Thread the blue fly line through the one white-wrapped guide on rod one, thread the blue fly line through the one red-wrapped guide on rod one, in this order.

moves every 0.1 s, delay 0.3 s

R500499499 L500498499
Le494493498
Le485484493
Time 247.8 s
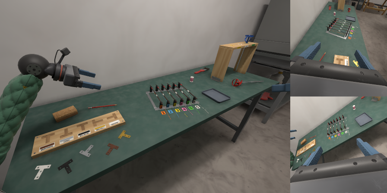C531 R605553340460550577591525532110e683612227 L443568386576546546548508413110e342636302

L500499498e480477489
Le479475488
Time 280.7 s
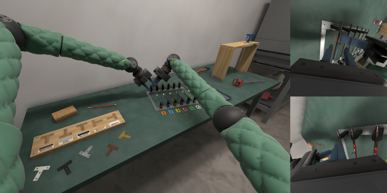C532 R509609451438576483575564514000e579587339 L510607442562576517574436520036e382515362

R495496518511505502500e485499503 L472462489
R496497516509504502500 L475465489
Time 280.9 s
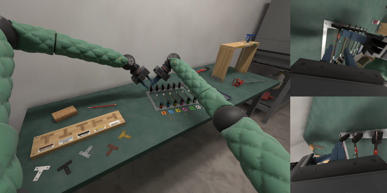C532 R508608454436576489575565516000e579587340 L506602441562576517574435520036e378514359

R498497511507504502500 L480473491
R499497506 L489483495
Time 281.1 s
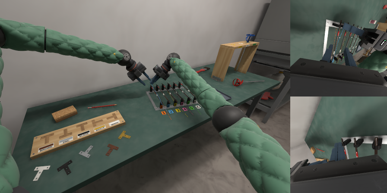C532 R507607459435576497574564518000e578587340 L500594438562576517574435520036e373512355

R501499502502501501500 L496492497
R500498499
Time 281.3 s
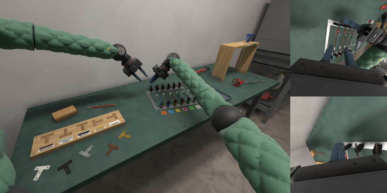C532 R506607462434575503574564520000e578587340 L495587437562576517573435520036e367511350

L500498498
hold
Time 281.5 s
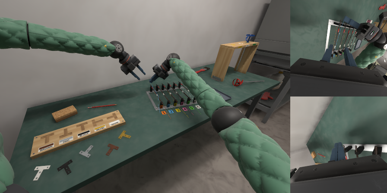C532 R506607464434574506574564520000e578588340 L493584436562576517574436520036e364511348

hold
R500498498
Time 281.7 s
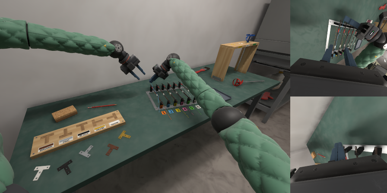C532 R506607464433574506574564520000e578588340 L493585436562577517574436521036e364511347

L501498499
hold
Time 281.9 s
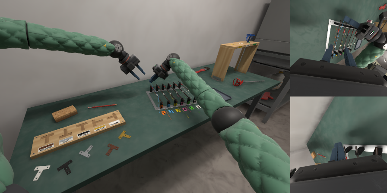C532 R506607464433574506574564520000e578588340 L493584436562577517574436521036e364511347

L501498499
hold
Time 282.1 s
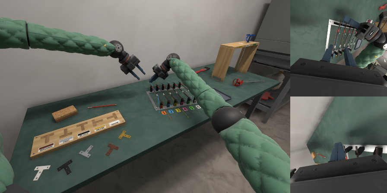C532 R506607464433574506574564520000e578588340 L493584436562577517574436520036e364511347

hold
hold
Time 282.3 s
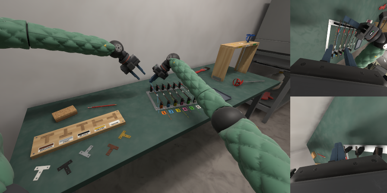C532 R506607464433574506574564520000e578588340 L493584436562577517574436520036e364511347

R501498498500500500536
hold
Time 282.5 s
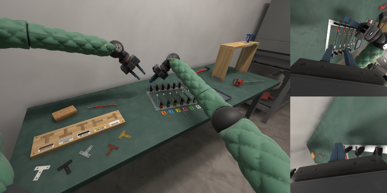C532 R506607464433574506574564520000e578588340 L493584436562577517574436520036e364511347

hold
hold
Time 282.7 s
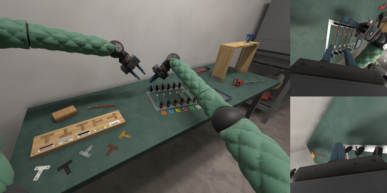C532 R506607464433574506574564520000e578588340 L493584436562577517574436520036e364511347

hold
hold
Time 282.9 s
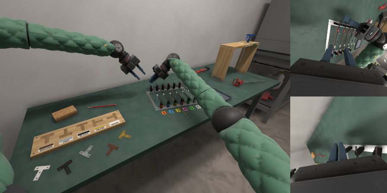C532 R506607464433574506574564520016e578588340 L493584436562577517574436520036e364511347

hold
hold
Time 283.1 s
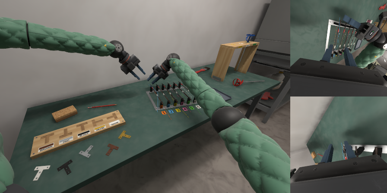C532 R506607464433574506574564520036e578588340 L493584436562577517574436520036e364511347

R501497498
R503495498
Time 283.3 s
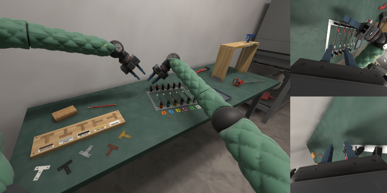C532 R506607464433574506574564520036e578588340 L493584436562577517574436520036e364511347

R507491497
R513484495
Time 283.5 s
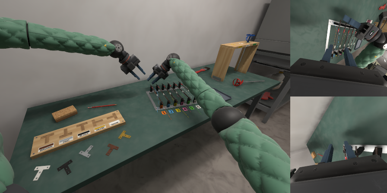C532 R506607464433574506574564520036e578588340 L493584436562577517574436520036e364511347

R520477492
R526471487
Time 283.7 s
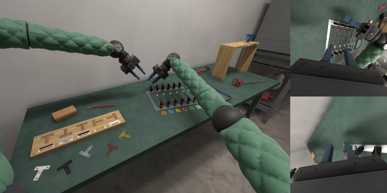C532 R507606464433574506574564520036e578588340 L493584436562577517574436521036e364511347

R531467482
R533466478
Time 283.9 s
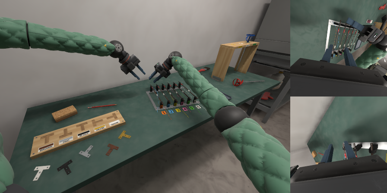C532 R510603463433574506574564520036e580587339 L493584436562577517574436521036e364511347

R533467477
R528472480
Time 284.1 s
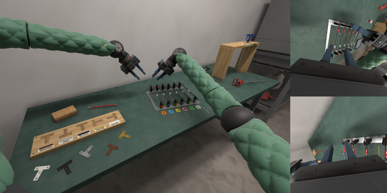C532 R516597460434574506574564520036e586587338 L493584436562577517574436521036e364511347

R520479485e509498497
R511488491e500498500
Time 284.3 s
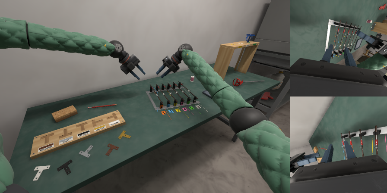C532 R523590456434574507574564520036e594587337 L493584436562577517574436520036e364511347

R504495496e494499502 Le504506507
R502497498
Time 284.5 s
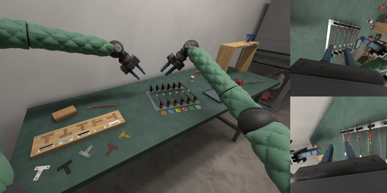C532 R528585452434574507574564520036e600587335 L493584436562577517574436520036e363511347

hold
hold
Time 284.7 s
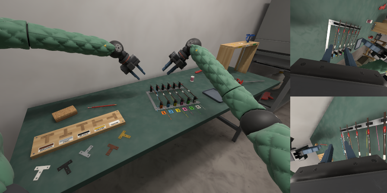C532 R530583451433574507574564520036e602587334 L493584436562576517574436520036e363511348

hold
hold
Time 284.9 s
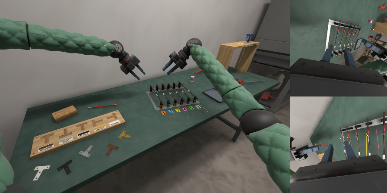C532 R530583451433574506574564520036e602587334 L493584436562576517574436521036e363511347

hold
hold
R499498498
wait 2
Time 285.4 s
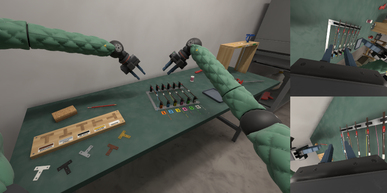C532 R530583451433574506574564520036e602587334 L493584436562577517574436520036e363511348

R500498499
hold
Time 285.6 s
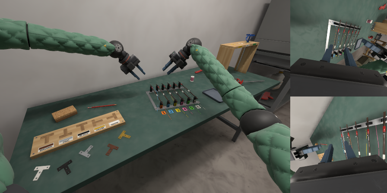C532 R530583451433574506574564520036e602587334 L493584436562577517574436521036e363511347

hold
hold
hold
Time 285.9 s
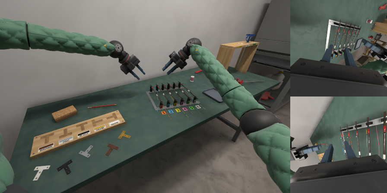C532 R530583451433574506574564520036e602587334 L493584436562577517574436521036e363511347

hold
hold
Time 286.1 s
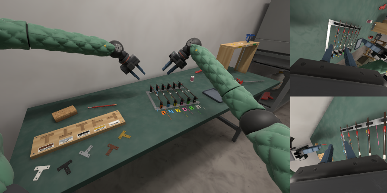C532 R530583451433574506574564520036e602587334 L493584436562577517574436521036e363511347

hold
hold
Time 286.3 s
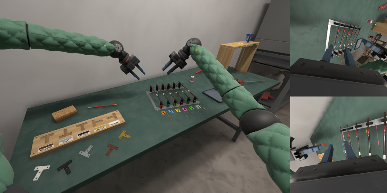C532 R530583451433574506574564520036e602587334 L493584436562577517574436521036e363511347

hold
hold
